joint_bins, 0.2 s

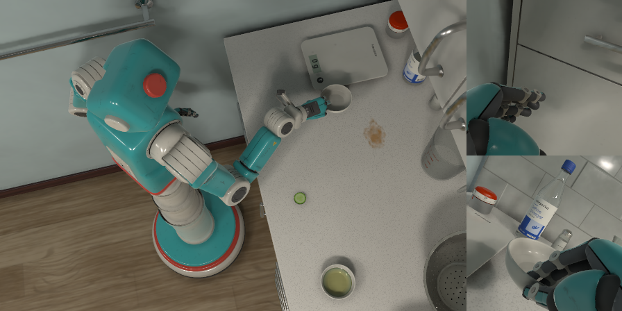R joints 10 14 3 109 -8 -51 48, 419 -232 985, 60 8 -80, 68 -58 45, 0, tips 9 27 82, 15 37 83, 3 37 83, -6 26 38, -14 26 34. L joints -12 32 -44 69 15 30 79, 186 83 772, 16 -88 -45, -97 -21 7, 63, tips 10 8 81, 14 -69 82, 3 -70 83, -8 -70 80, -19 -69 68. Torso joints 445. Camera -119 -518 2201, 21 28 -94, 67 -74 -7

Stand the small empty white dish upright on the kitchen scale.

166 126 113 85 138 135 121 0 128 128 128 128 128 128 128 128 128 128 128 128 128 128 128 128 128 128 128 128 128 128 255 128 128 128 128 128 128 128 128 128 128 128 128 128 128 128 128
